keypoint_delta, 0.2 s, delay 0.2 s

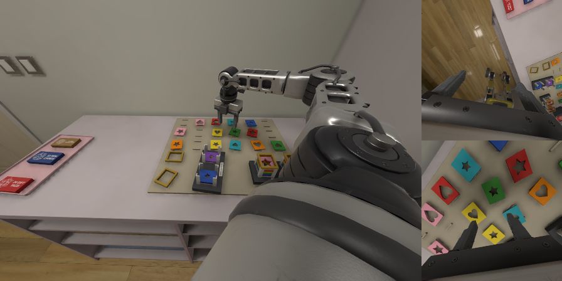R 78 360 550, 6 100 8, 83 -1 -55, 65. L -470 -23 41, 0 100 0, 64 0 77, 110. Base. Head -50 40. Camera 1317, 0 64 77, 100 0 0

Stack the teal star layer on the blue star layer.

R535521588479500481505500548 L500500500 B500500500
